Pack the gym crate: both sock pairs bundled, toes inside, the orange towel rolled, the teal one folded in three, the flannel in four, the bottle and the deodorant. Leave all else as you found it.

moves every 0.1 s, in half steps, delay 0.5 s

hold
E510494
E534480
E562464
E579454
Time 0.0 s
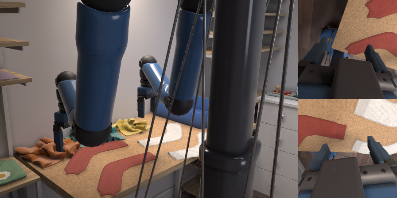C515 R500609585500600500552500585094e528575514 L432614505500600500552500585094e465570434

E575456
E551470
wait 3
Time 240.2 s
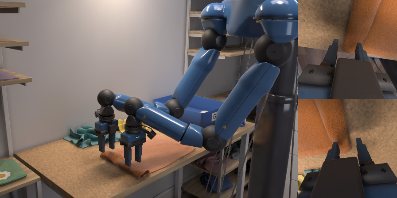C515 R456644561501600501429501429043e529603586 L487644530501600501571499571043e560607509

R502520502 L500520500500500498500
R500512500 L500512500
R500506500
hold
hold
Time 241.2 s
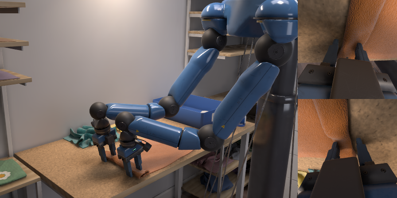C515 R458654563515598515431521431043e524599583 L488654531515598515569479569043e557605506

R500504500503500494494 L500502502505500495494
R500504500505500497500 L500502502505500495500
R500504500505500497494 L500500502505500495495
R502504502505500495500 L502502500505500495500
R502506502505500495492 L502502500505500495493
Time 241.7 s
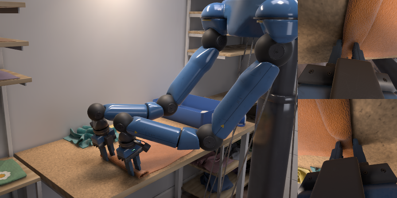C515 R459654563519596519432527432028e522597581 L488654532518596519568474568028e556605506

R502506502505500495500 L502502502505500495500
R504508503505500495493 L502504502505500495493
R504508503503500496493 L502504502505500497493
R503510505502500498494
R503510505500500498494 L502508502500500498500
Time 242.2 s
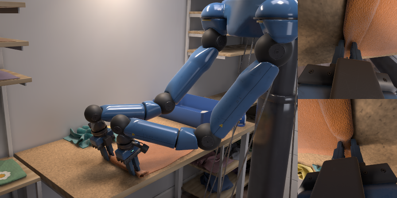C515 R458653563523594524434533433016e519594579 L488654531523595523567468567014e554604505

R503512505500500498495
R503512505500500500495
R503512505500500500495
R502512502498500500500 L502506502498500500500
R491510493495500503500 L491504493495500503500
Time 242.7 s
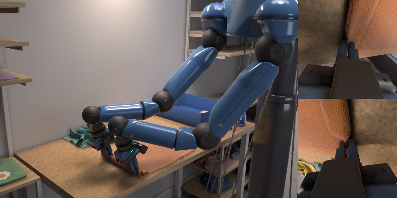C515 R458653563526593527435537434011e517592578 L488653532525593527566463566008e552603504

R478506483491500509500 L479502481491500509500
R466504469484500514500 L466498469484500514500
R459502461479500519500 L460498459481500517500
R465502466476500523500 L465498466479500519500
R475500476476500523500 L475494476477500521500
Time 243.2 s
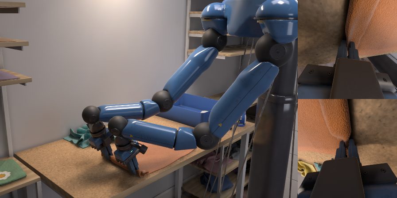C515 R458653563526593526434537434010e516592578 L488653531525593526566464566009e552603504

R484496485476500523500 L486490486476500523500
R489492490474500524500 L491488493476500525500
R495490495474500526500 L495486495476500525500
R496486497476500525500 L496484497476500525500
R504482503476500525500 L503484505476500525500
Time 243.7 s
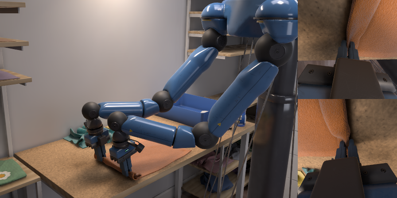C515 R451652556514598514431520431009e517592578 L481652525514598514569480569008e551602505

R512482512476500525500 L512482512476500523500
R519484519476500525500 L519484519476500523500
R523486522476500523500 L523486524476500525500
R521492521476500523500 L523492522476500525500
R517498519476500523500 L519498519476500523500
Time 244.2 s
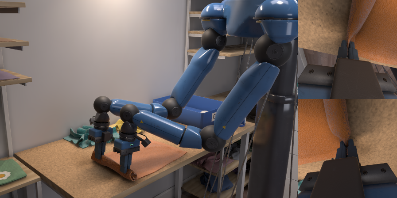C515 R449649554490599490430486430008e528602585 L479648522490599490570514570006e559607508

R518504517476500523500 L518504517476500523500
R518510515476500525500 L518510517476500523500
R518516517476500525500 L518516517476502523500
R516520517476500523500 L518520517478500523500
R514518514481500517500 L514520514483500518500
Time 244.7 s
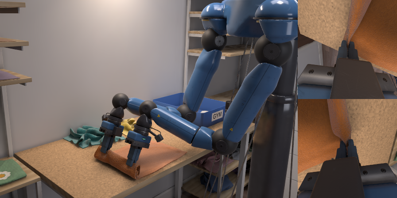C515 R454645559469590469437456436008e545612595 L484645528469590468563544564006e571611511

R511516510488500514500 L509516509488500512500
R503510505493500507500 L503510505493500507500
R502506502
hold
hold
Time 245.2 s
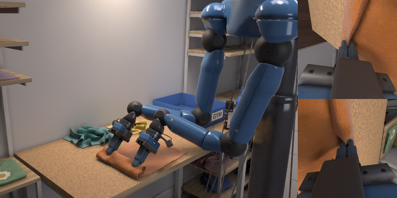C515 R459649563452573451449431448008e564616601 L489649532452573451551569551006e580613512

R502504500502500500505 L502498502500500500503
R502502500502500500510 L504496503500500500511
R504500501
R504500503500500498519 L502498502500500500520
L502498502
R502500500502500498500 L502496502
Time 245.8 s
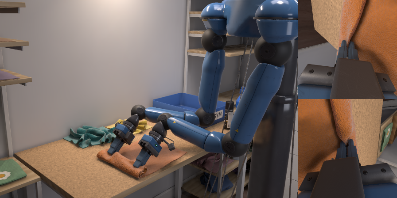C515 R460650564448568447452426452008e569617602 L490650533449568448548573548006e581613513

R502498500
hold
hold
hold
hold
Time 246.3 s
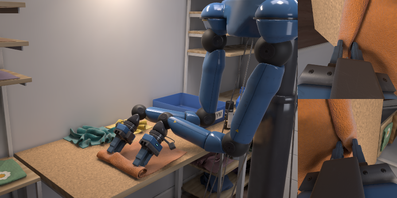C515 R460650565448568448452426452027e570617602 L490650534449568448548573548026e581613513

hold
R507492505500500498500 L509492507502500498500
R514484512503502496504 L516486515505502497504
R516476517505502495500 L518480517507502495500
R514472514507500491507 L518476515509500491507
R507474507514500486500 L509474509514500486500
R500478500519500481510 L500476502519500481508
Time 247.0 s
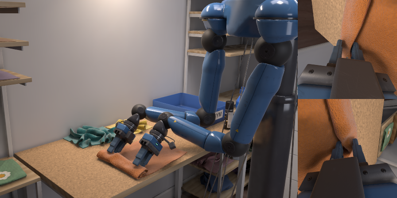C515 R461650565449569448452427451027e570617602 L491649534449568448548573548026e582613513

R493480493524500477500 L493480495522500477500
R489482490524500475500 L489482490524500475500
R489488490524500475500 L490488488524500477500
R490494488524500477504 L490494488522500477504
R488498486522500477500 L486500486522498477500
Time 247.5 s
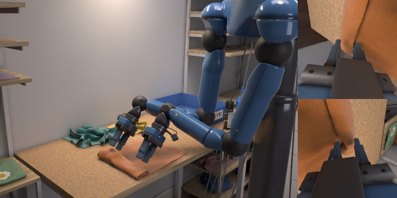C515 R464643568455577455445436446037e569617602 L495643538455577456555563555036e581613513

R484502483522500477500 L484504483524498477500
R479504481524498477500 L481504481524500477500
R479504479524498477504 L479504479522500477504
R483504481519500481500 L481504481517500480500
R486502486512500488500 L486504486512500488500
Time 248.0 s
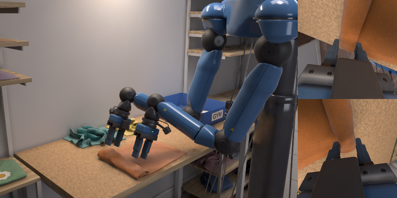C515 R461640565474593474434463435041e551614597 L492640535474593475566536566040e574612513

R493500493505500493500 L493500493507500495500
L500500498502500498500
hold
hold
R500500500504500499500 L500500500505500497500
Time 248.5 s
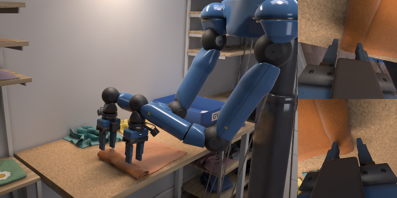C515 R456641560493600493430491430045e534606589 L486641530493600493570509570044e563608510

R500502500509500493500 L500502500507500491500
R500506500512500488500 L500506500512500488500
R502512502517500484500 L500510500517500484500
R502514502519500483500 L500514500517500482500
R502516502519500483500 L502516502517500482500
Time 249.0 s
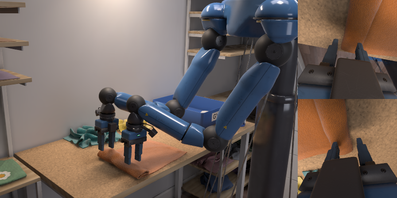C515 R456641560496600495429494430045e531604587 L486641530495600496571506571044e562607509

R504518503517500482500 L504518503519500483500
R504522503517500484500 L504522503517500482500
R502526502511500492500 L502526502510500489500
R502530500505500497500 L502530500
R502528500 L502528500
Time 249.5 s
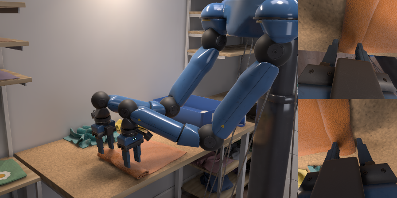C515 R456644560509599510430513430045e525600583 L486644530509599509570487570044e557605507

R500520500 L502522500
R500510500
R500504500
L500502500
L500502500
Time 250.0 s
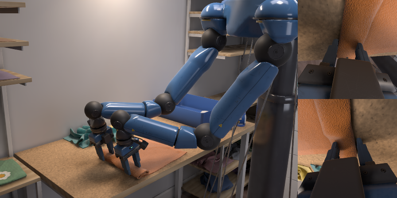C515 R456651561519596520432527432045e520595580 L487651530519596519568473568044e554604505

R502502502500500500496 L500500500500500500495
R500502502500500498500 L500500500502500498500
R500502500503500496493 L500502500503500496490
R500502500503500496500 L500502500503500496490
R502502502503500496490 L498502500505500497500
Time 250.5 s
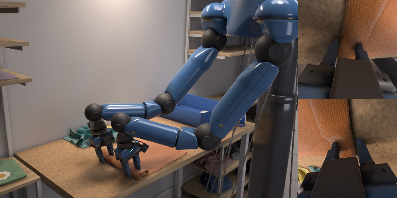C515 R456653561518596520432527432045e519595579 L487653530519596519568473568044e554604505

R500502502503500496500 L500502502505500497500
R500502500503500496492 L500500502503500496492
R500500500503500496500 L500500502503500496500
R502500502503500496493 L502500502505500497493
R502502502503500496500 L502500502505500497500
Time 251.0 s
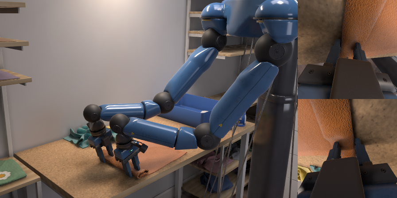C515 R456653561521595521432530433035e518593579 L487653530521595521567470568035e553603505

R502502502503500496490 L502502502503500496490
R503500505502500498500 L504502503
hold
L503502505
R501506504500500500497 L501502504500500500497
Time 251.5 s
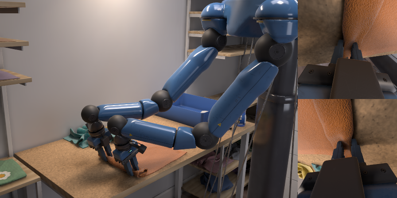C515 R457653561524594524433534434022e516591578 L487653530524594525566465566022e552603504

R501506504500500500493 L502504502500500500493
R503504505502500500493 L502504502500500500493
R501506504502500500495 L502504500500500500495
R500508502500500500495 L502506500500500500495
R500508502500500500495
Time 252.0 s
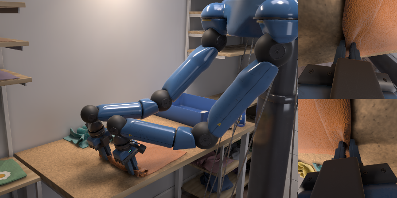C515 R457652561525594525434535434014e515591577 L487653531525593525566464566013e551602504

hold
hold
R487506492495498503500 L490504488496500501500
R475504480493498507500 L477502476491500505500
R462502468488500512500 L465502464486500512500
R458502459483500518500 L458500457483500516500
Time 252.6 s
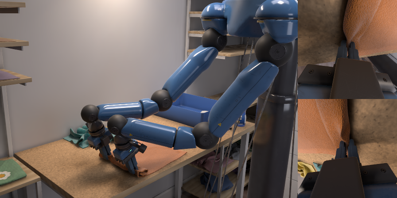C515 R457652561525593525434535434010e515591577 L487652531525593526566464566009e551602504

R463498464481500519500 L463496462481500517500
R474496474481498519500 L474496474479500519500
R482494485479500521500 L484492485477500521500
R489488492476500525500 L491486493476500525500
R495484495474500526500 L495484495474500524500
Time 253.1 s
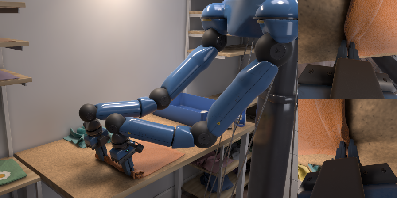C515 R452652557520596519432528432010e513588576 L482652526520596520568472568008e550601504

R498482498474500526500 L498482498474500524500
R505480507476500525500 L505480505476500525500
R514480514476500525500 L514480514476500525500
R523482524474500524500 L523482524474500524500
R528484529474500524500 L528484529474500524500
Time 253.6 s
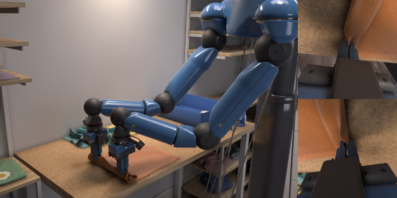C515 R447649551501600501430501429009e519594580 L477649521501600500571499571007e553603505

R528490529476500525500 L528490527476500525500
R525498524476500525500 L527498524476500525500
R523506522476500525500 L523506522476500523500
R523510522476500525500 L523510522476500523500
R521518521476500523500 L523518522476500525500
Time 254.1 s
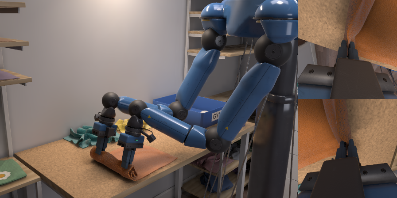C515 R450644555478595478433469433008e535607590 L481644524479595477567531567007e564608510

R521522521478500523500 L521522521476500523500
R517520519483500520500 L517520519481500517500
R512516514488500514500 L512518512488502514500
R505510505493500507500 L505510505
L502504500498500502500
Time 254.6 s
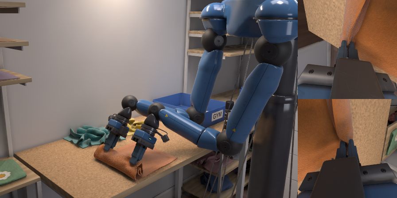C515 R457645562458580458443440443008e557615599 L487645531459580457557559557007e576612512

L500500500
hold
R500500500500500500505 L500500500500500500503
R502500500 L502498500
R504498501498500500509 L502498502500500500511
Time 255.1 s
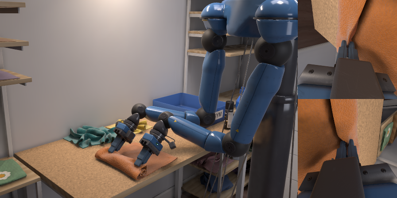C515 R460649565448568449452427451008e570617602 L491649534449569448548573549007e582614513

R504496503 L502498502
R502496502500500500509 L502496502500500502508
R502498502 L502496502
R504498501 L502496502
hold
hold
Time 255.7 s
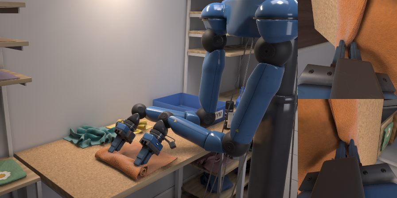C515 R461649565448568448452427452017e570617602 L491649534449569448548573548018e582613513

hold
R507492507 L509494507502502498500
R514484514502500498504 L516486515505502497505
R518478517505500495500 L520480517505500495500
R516474517507500491507 L518476517507500491508
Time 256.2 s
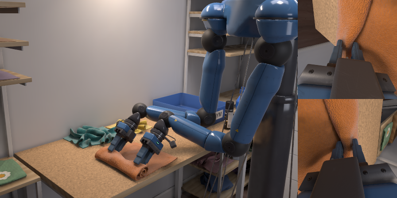C515 R461648566448568448452427452026e571617602 L491648535448568448548573548026e582613513

R507474507514500486500 L509474509514500486500
R500476500519500481503 L500476500521500481510
R495480495522500477500 L495480493524500477500
R491484491524500475503 L491482491522500475503
R490488488524500475500 L490488488522500475500
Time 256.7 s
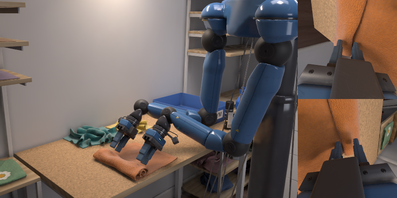C515 R464645569450571450450430450033e572617602 L495645538450571451551570550026e582614513

R488494488524500475500 L488494488524500477500
R484500485524500477500 L486500486524500477500
R481502481524500477504 L483504481522500477504
R479504477522500477500 L477506476522500477500
R475506476522498477500 L475506476522500477500
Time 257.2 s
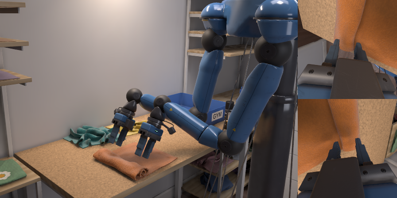C515 R463639568466587466438451438039e560616600 L494639537466588467562548562039e577612514

R479506479519498481500 L479506479519500481500
R484504483514500488500 L484504483514498488500
R493502491507500495500 L491502491
L498500498500500498500
hold
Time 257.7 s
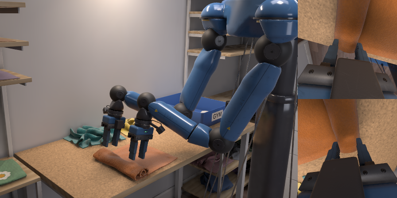C515 R458640563486598486430481431043e541610593 L489640532487598487570519569043e568610512

L502498500500500500500
R498500500500500498503 L500500500502500500503
R496500497503500496500 L496500497505500497500
R495500495507500493500 L495502495507500493500
R493502493512500488500 L493502493512500488500
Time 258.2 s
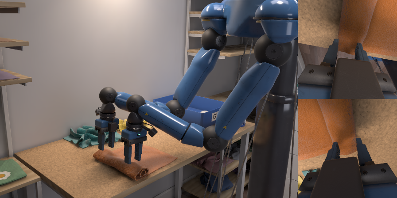C515 R456641560495600495430493429043e531605588 L486641529495600495571507570043e561607509

R493506491517500484500 L493504493515500484504
R493508493517502482500 L493508491517500484500
R493510495517502482503 L493510493517500484500
R497510495517500482500 L496512497517500482500
R498512498517500484500 L498514500517500482503
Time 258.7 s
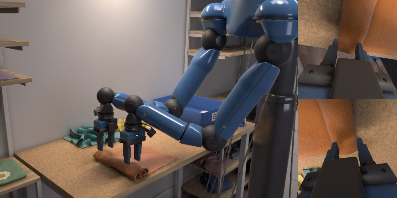C515 R455641559499600498430498429046e529603586 L486641529499600500571501571046e560607509

R500514500514500486500 L500516500514500486500
R502518500512500490500 L502516500512498490500
R502526500507500495500 L502524500
R502532500 L502532500502500498500
R500528500 L502530500
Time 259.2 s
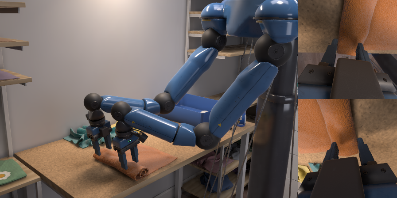C515 R453644558516598514431521431049e519594580 L484644527515598515569479569050e553603506

R500522500 L500522500
R500512500 L500512500
hold
hold
R502500502502500498495 L502502500500500498493
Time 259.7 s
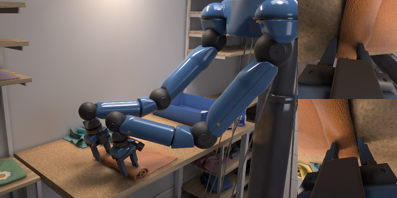C515 R453651558522595522432531433049e514589576 L484651527522595522567469567050e550602504

R501500504505498497489 L502502502503500496487
R502498502505498497500 L502500502
R504498503503500496483 L503500505502502498482
R504500503503500496500 L503500505502502498500
R503500505502500498493 L504500503502500498492
R504498503 L504500503502500498500
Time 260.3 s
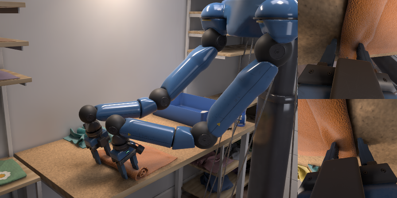C515 R453653558522595522432531433049e513588576 L484653527522595522567468567050e550602504

R502498502500500498494 L502498502502500498494
R502498502 L503498505
R501496504500500500500
L502500502
R502500502 L502500502
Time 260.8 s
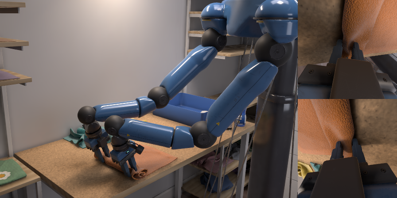C515 R454653559525594525434535434025e512587575 L485652528525594525566465566025e550601504

hold
R502500500500500500490 L502502502500500500490
R500498500500500500490 L502500502500500500490
R500498500500500500490 L502500502500500500490
hold
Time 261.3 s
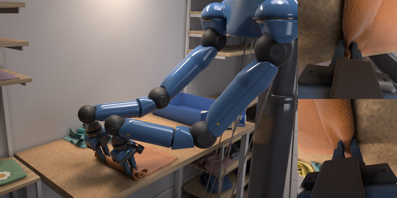C515 R455652559525593525434536434020e513587576 L485652528525593525566464566020e550601504

L502502500500500500494
hold
hold
R500502502500500500494
R502502502500500500494
R502502502500500500495 L500504500500500500495
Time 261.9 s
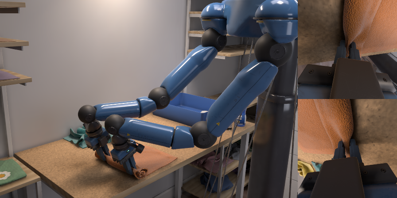C515 R455652559525593525434536434012e513587576 L486651529525593525566464566012e550601504

R500502500500500500495 L500504500500500500495
R500502500500500500495
hold
hold
hold
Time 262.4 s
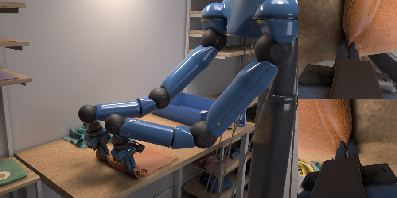C515 R455651559525593525434536434009e513588576 L486651529525593526566464566009e550601504

hold
R487504490498500502500 L488504488495500503500
R475502478495500505500 L473502476491500507500
R463498464490500511500 L461500464488500510500
R456498457486500514500 L456500457486500514500
R459496461485500516500 L460498459483498516500
R468494469485500516500 L469494467483498516500
